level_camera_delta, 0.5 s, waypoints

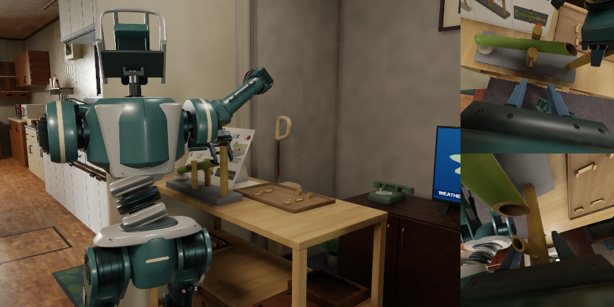R -31 256 1532, 26 73 -63, 92 0 39, 56. L -218 235 1574, 44 85 29, 60 -4 -80, 40. Base. Camera 433, 0 15 99, 100 1 0

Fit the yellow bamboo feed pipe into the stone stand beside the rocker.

R479441551 B500500500
